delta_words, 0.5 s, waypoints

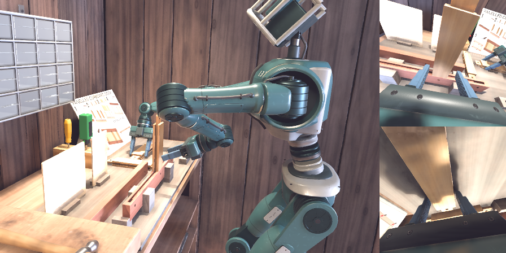R -211 486 1384, -11 91 -41, 97 0 -24, 62. L -58 371 1062, -89 42 20, 21 -1 98, 64. Base. Camera 1279, 1 24 97, 100 -5 0

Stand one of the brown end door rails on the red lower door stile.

R right 0 tipaway 0 close 51 L right 0 B500500500
